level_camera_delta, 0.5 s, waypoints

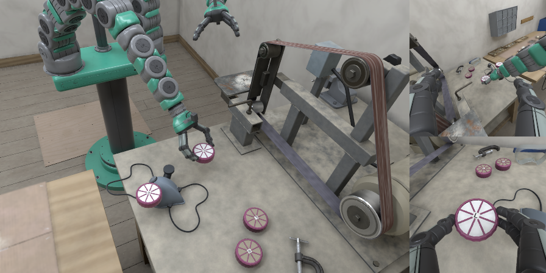R 50 708 655, 57 65 -50, -67 1 -75, 70, tips 0 -47 145, 12 40 147, -12 40 146. L 77 425 959, -1 27 -96, -96 28 9, 126, tips 0 75 145, 12 -74 147, -12 -74 147. Camera 1610, 6 70 71, 100 -8 0

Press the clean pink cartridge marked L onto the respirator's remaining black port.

R477499489499504501485t500529495i500475495m500476496 L500500500
